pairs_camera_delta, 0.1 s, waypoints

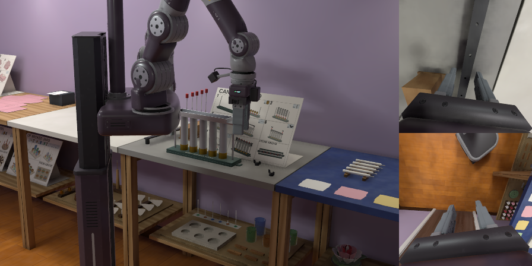R 113 -14 1332, -2 96 26, 34 -24 91, 47. L -150 -6 2383, -1 97 26, -77 -17 61, 44. Base. Camera 649, 1 -97 -26

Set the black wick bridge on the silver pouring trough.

R: position x=+0 y=+0 z=+0 rotation rx=+0.2 ry=-0.1 rz=-0.1 | L: position x=+0 y=-1 z=+0 rotation rx=-0.2 ry=-0.2 rz=+0.5 grip=-40 | base forward=+0 left=+0 turn_left=+0.0
